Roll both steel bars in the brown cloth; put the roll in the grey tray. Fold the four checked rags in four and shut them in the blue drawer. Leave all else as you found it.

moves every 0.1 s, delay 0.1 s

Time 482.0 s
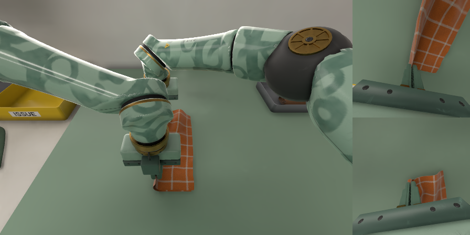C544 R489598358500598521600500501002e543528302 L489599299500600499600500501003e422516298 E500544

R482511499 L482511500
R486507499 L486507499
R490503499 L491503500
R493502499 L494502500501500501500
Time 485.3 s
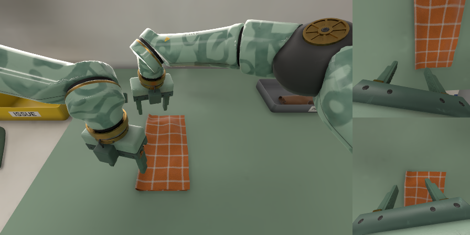C544 R484592353488597519595506532070e548524302 L473593303504600500596496471070e404512289 E500544

R519493490499482503500 L497494508501517498500
R518493489500482503500 L497494509502517498500
R516495489501483504500 L498495509502517498500
R515497489501483504500 L499496510502517498500
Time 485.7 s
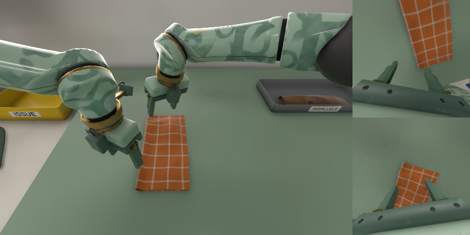C544 R492589349478596515582511556070e563522303 L471590307508600501585494447070e401512287 E500544

R513500489502483504500 L501498510502517497500
R512500489504483505500 L501499511503518497500
R511501488504483505500 L501499511503518497500
R511502488504483505500 L502500511503517498500
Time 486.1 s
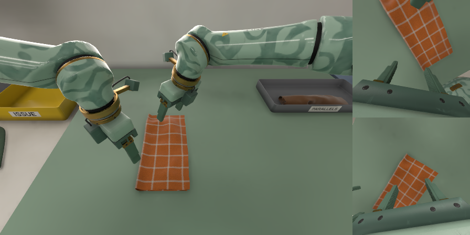C544 R497588345468594512565512575070e576523302 L471589311512599501568493427070e399513287 E500544

R510503487505484505500 L503501512503517498500
R510502487505484505500 L504501512503517497500
R511502487504483505500 L504500512503517497500e502502502
R511502487504483505500 L503501512503517497500e503500502
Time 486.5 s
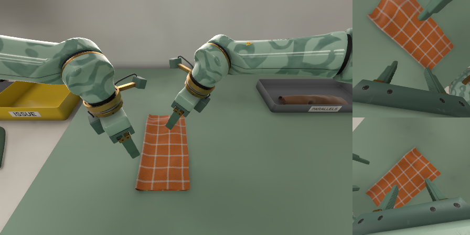C544 R502589339458590511544510589070e586526300 L472590317516599502547494412070e399515288 E500544

R511502487504483505500 L503501512503517497500e500504502
R511502487504483505500 L503501512504517497500
R511503487504484505500 L503501511503517497500
R511503487504484505500 L503501511503516498500
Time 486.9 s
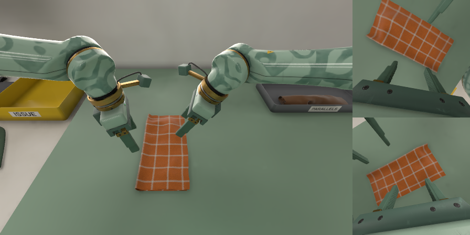C544 R506590334450586505519506598070e596531297 L474590322521598502523497403070e400516289 E500544

R509501489504487504500 L502500509503513498500
R506501492502491503500 L502500506502509498500
R502500496501496501500 L501500502501505499500
hold
